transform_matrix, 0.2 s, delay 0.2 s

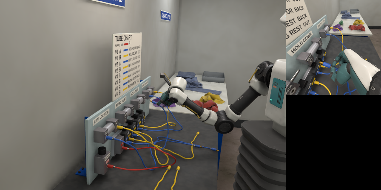R 488 -456 1070, 60 -20 -77, -41 -91 -9, 0, tips 17 37 107, 19 53 109, 7 45 63, -10 44 55, -22 42 50. Base. Camera 678 932 1510, -7 -96 -26, -100 6 3
matrix: 0.686 -0.409 0.601 0.488 -0.370 -0.908 -0.196 -0.456 0.626 -0.088 -0.775 1.070; gripper: 0.000; thumb: 0.017 0.037 0.107; index: 0.019 0.053 0.109; middle: 0.007 0.045 0.063; ring: -0.010 0.044 0.055; little: -0.022 0.042 0.050
base: 0.000 0.000 0.000

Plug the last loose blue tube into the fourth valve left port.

matrix: 0.753 -0.390 0.530 0.484 -0.453 -0.891 -0.013 -0.521 0.478 -0.230 -0.848 0.987; thumb: 0.021 0.062 0.088; index: 0.025 0.030 0.088; little: -0.021 0.042 0.051
